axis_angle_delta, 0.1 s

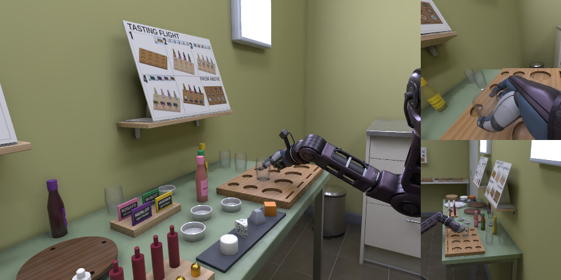R 437 -455 922, 84 -2 -54, -3 -100 -1, 29, tips 13 11 105, 13 68 105, 5 38 53, -9 36 47, -18 35 43. Base. Camera 319 445 1178, 32 -93 -18, -95 -31 -4

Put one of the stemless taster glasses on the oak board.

position: 0.0 0.0 -0.7; gripper: 1.4; thumb: 0.2 2.2 -0.5; index: 0.2 -2.2 -0.4; middle: 0.0 0.0 0.0; ring: 0.0 0.0 0.0; little: 0.0 0.0 0.0
